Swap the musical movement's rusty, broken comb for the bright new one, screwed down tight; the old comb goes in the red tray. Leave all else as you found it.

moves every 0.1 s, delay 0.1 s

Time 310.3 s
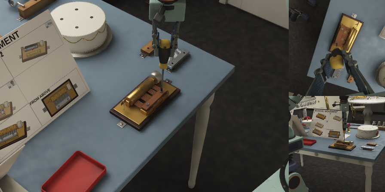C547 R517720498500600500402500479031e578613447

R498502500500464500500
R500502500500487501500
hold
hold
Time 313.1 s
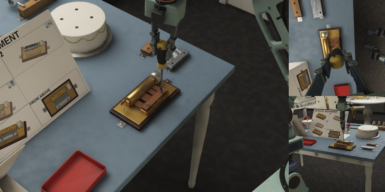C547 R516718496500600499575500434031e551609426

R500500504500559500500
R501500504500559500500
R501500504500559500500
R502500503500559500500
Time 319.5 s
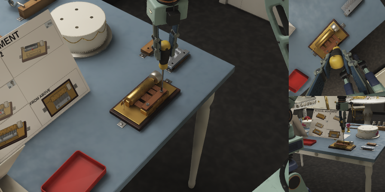C547 R517718495500600500598500517031e558607429

R497500502499559500500
R497500502499559500500
R497501503500559500500
R498500504501559500500
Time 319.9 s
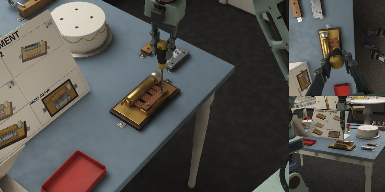C547 R516718496500600499575499433031e552609426

R499500504500559500500
R500500504500559500500
R501500503500559500500
R502500503500559500500
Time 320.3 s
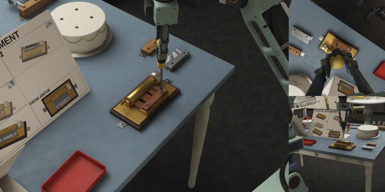C547 R515718497500600500495500400031e546612424

R503500503500559500500
R503500503500556500500
R501501501500534500500
R501502500500512500500
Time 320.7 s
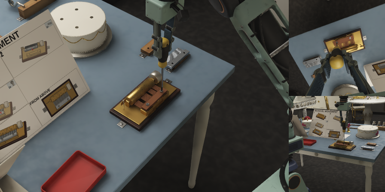C547 R516718499500600500423500436031e541615422

R501504500500502500500
R500505500500496500500
R498503499500475500500
R497502498500453500500
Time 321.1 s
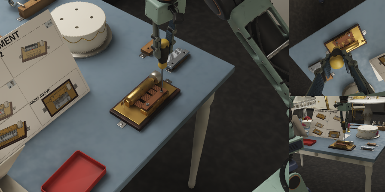C547 R516719498500600500425500434031e541615422

R498502497500443500500
R498502497500440500500
R499502496500440500500
R500502496500440500500
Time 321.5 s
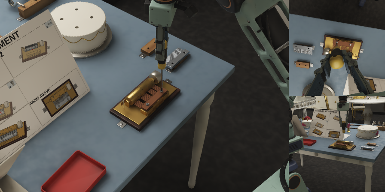C547 R515719497500600500500500400031e547612424

R501502497500440500500
R502502497499441500500
R502502497499440500500
R503502497500439500500
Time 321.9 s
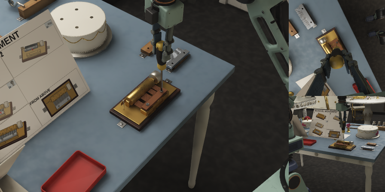C547 R516719495500600500578500437031e554609427

R504502498500440500500
R504502499499440500500
R504502500499439500500
R504502500500440500500
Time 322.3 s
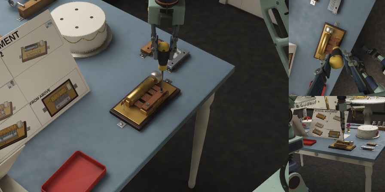C547 R517719495500600500598500522031e560607431

R504502501500440499500
R503502502500440499500
R503502503500440499500
R503502503500440500500
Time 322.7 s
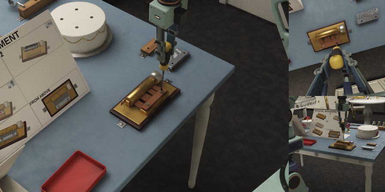C547 R519719495500600500544500590031e566607435

R502502504500439500500
R501502504500440499500
R500502504500440499500
R499502504500440499500
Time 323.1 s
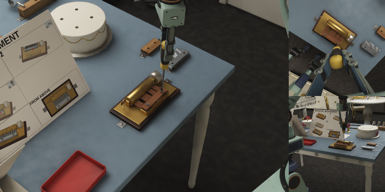C547 R519719497500600500457500590031e572609440

R499502503500439500500
R498502503500439500500
R497502502500439500500
R497502501500440500500
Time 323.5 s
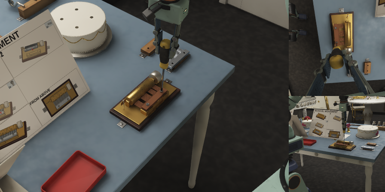C547 R518719498500600500403500523031e577612445

R497502500500440500500
R497502500500443500500
R498502500500465500500
R500502500500487500500
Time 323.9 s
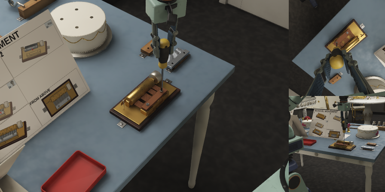C547 R516719498500600500417500444031e580615449

hold
hold
R500499500
R501495500500503500500
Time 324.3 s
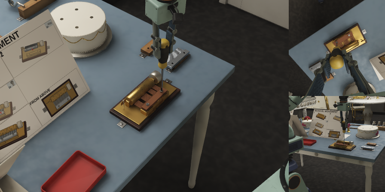C547 R516719498500600500420500440031e581615449

R502495501500524500500
R503497501499547501500
R503499500499557501500
R504499499500559500500
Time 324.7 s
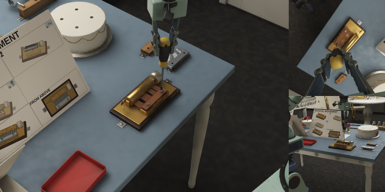C547 R518718498499600499400499494031e578612445

R503499498500559499500
R503500497500559500500
R502500497500559500500
R502499497500560500500
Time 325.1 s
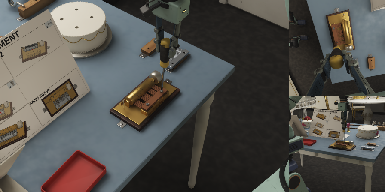C547 R519718497500600500434500575031e573609440

R501500496499559500500
R500500496499560500500
R499500496500559500500
R498499496500559500500
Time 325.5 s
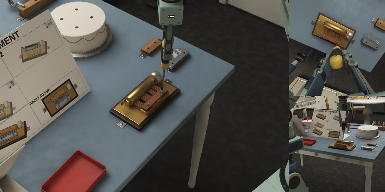C547 R519718496500600500516500599031e568607435

R497499497500560500500
R497500498500559501500
R496500499500559501500
R496500499500560500500
